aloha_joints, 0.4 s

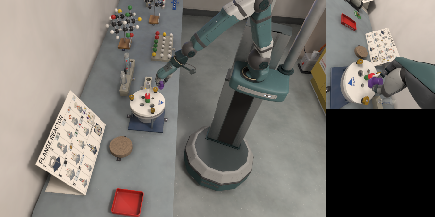R joints 58 14 122 3 -24, 336 -438 276, -15 -23 -96, 78 -63 3, 8, tips 15 31 124, 16 62 125, 7 45 63. Torso joints 700. Base. Camera 1262 -127 1173, -64 -20 -74, -35 93 5
[1.010, 0.239, 2.129, 0.049, -0.420, 0.08, 0.015, 0.031, 0.124, 0.016, 0.062, 0.125, 0.007, 0.045, 0.063, 0.700, 0.000, 0.000, 0.000]

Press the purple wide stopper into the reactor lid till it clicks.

[0.955, 0.465, 2.010, -0.063, -0.420, 0.00, 0.016, 0.041, 0.121, 0.017, 0.052, 0.122, 0.007, 0.045, 0.062, 0.700, 0.000, 0.000, 0.000]
